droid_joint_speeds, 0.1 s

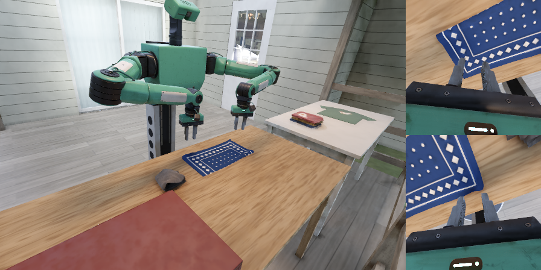R joints 88 40 -105 132 -102 79 -72, 387 -128 938, -2 -1 -100, -24 -97 1, 30. L joints 85 40 -95 118 -97 85 45, 479 137 964, -1 1 -100, -55 -83 0, 30. Torso joints 682. Base. Camera 1084 -690 1391, -66 61 -44, 65 75 7

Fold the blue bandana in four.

[0.04, 0.00, 0.01, -0.01, 0.02, -0.01, -0.57, 0.73, 0.06, -0.41, 0.16, -0.54, 0.12, 0.11, 0.95, 0.73, 0.000, 0.000, 0.000, 0.00]
